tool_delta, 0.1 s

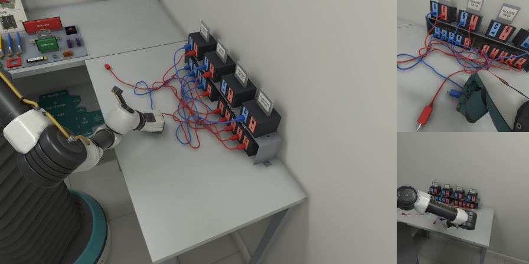R -129 814 745, -14 92 36, 90 -3 44, 0, tips 18 37 105, 19 56 106, 6 44 73, -10 40 64, -21 39 58. Base. Camera 825, 4 75 66, 100 -6 0

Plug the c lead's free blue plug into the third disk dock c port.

R501500501499500500502t500498502i500503501m500500501r500500501l500500501 B500500500
